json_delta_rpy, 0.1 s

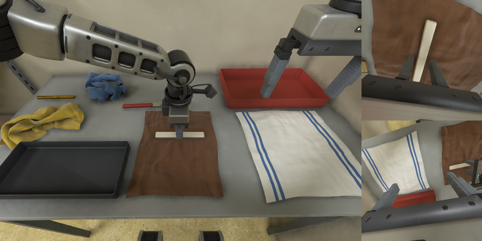R 342 -214 245, 0 0 -100, 0 100 0, 110. L 418 4 34, 0 0 -100, -100 0 0, 36. Base. Head 0 49. Camera 118 0 416, 66 0 -75, 0 -100 0

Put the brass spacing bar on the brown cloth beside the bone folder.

{"left": {"position": {"x": 1.0, "y": 1.0, "z": 7.7}}}
